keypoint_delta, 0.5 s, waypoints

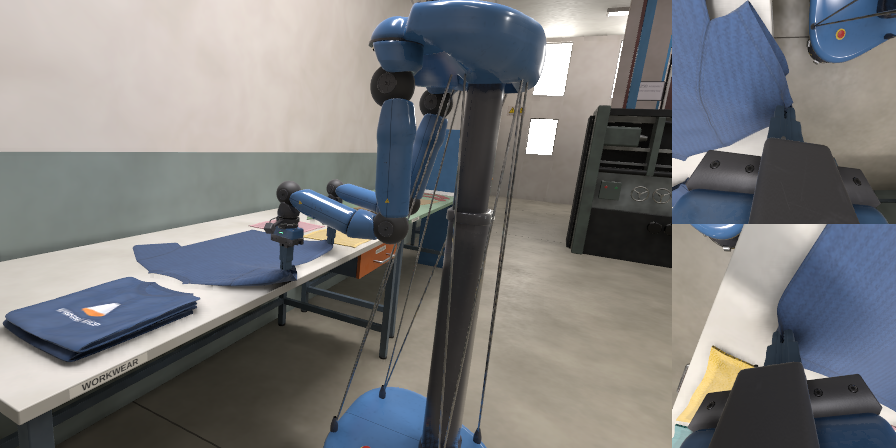R 5 428 1705, -3 100 1, -96 -2 -29, 3. L -128 394 1222, 0 100 0, 76 0 -65, 2. Base. Camera 1266, 1 20 98, 100 -7 0

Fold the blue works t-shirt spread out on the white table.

R559496469491501500500501503 L553488471505501498498501503 B500500500
